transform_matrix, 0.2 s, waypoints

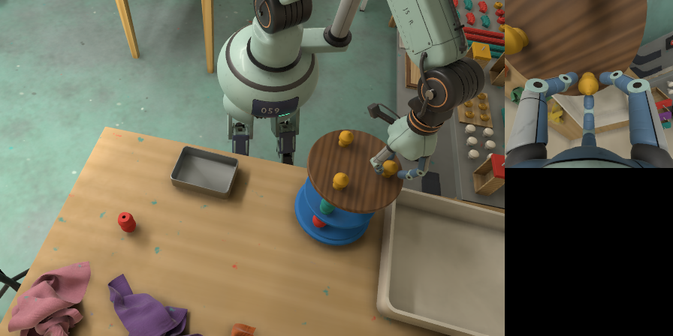R 444 172 284, -1 0 -100, -22 98 0, 38, tips 0 -27 146, 23 14 146, -24 14 146. Base. Camera 828 -226 962, -51 12 -85, 13 99 6
matrix: -0.975 -0.220 -0.006 0.444 -0.220 0.975 -0.004 0.172 0.006 -0.002 -1.000 0.284; gripper: 0.038; thumb: 0.000 -0.027 0.146; index: 0.023 0.014 0.146; middle: -0.024 0.014 0.146
base: 0.000 0.000 0.000

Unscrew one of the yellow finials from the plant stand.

matrix: -0.965 0.264 -0.007 0.444 0.264 0.965 -0.001 0.172 0.006 -0.002 -1.000 0.284; gripper: 0.039; index: 0.024 0.014 0.146; middle: -0.024 0.014 0.147
